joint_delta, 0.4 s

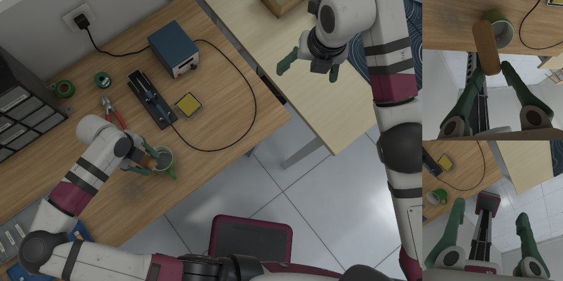R joints 106 1 16 -157 115 -153, 526 44 413, 0 0 -100, 0 -100 0, 100. L joints -7 89 117 110 -81 -89, 307 394 200, -10 -39 -91, 94 -34 4, 34. Torso joints 810. Camera 185 207 1089, 23 3 -97, 14 -99 0

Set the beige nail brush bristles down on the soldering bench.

R500500501500500500500 L312612632319713522492
